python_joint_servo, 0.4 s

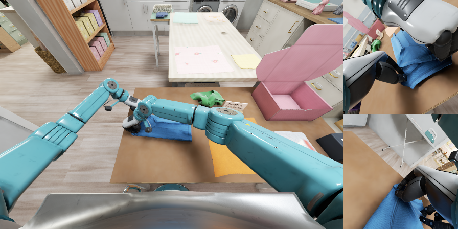R joints 65 -11 -86 56 76 -48 -29, 417 194 816, -1 -1 -100, 0 100 -1, 0, tips 15 40 122, 17 54 123, 7 45 63. L joints 52 27 -43 63 81 -77 -75, 528 180 818, 0 -1 -100, 0 100 -1, 0, tips 15 -40 125, 16 -55 126, 7 -45 63. Torso joints 319. Base. Head 0 54. Camera 136 0 1364, 58 0 -81, 0 -100 0
right.servo_j([1.140, -0.199, -1.497, 0.973, 1.328, -0.843, -0.512])
right.gripper.move(0.000)
right.move_thumb(0.015, 0.040, 0.122)
right.move_index(0.017, 0.054, 0.123)
right.move_middle(0.007, 0.045, 0.063)
left.servo_j([0.903, 0.469, -0.746, 1.102, 1.420, -1.348, -1.303])
left.gripper.move(0.000)
left.move_thumb(0.015, -0.040, 0.125)
left.move_index(0.016, -0.055, 0.126)
left.move_middle(0.007, -0.045, 0.063)
torso.move(0.319)
base.move(0.000, 0.000, 0.000)
head.move(-0.002, 0.950)

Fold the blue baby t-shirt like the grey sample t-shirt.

right.servo_j([1.175, -0.184, -1.484, 1.042, 1.307, -0.870, -0.441])
right.move_thumb(0.017, 0.053, 0.117)
right.move_index(0.018, 0.042, 0.118)
left.servo_j([0.927, 0.494, -0.739, 1.148, 1.428, -1.400, -1.262])
left.move_thumb(0.017, -0.061, 0.116)
left.move_index(0.020, -0.035, 0.117)
left.move_middle(0.007, -0.045, 0.062)
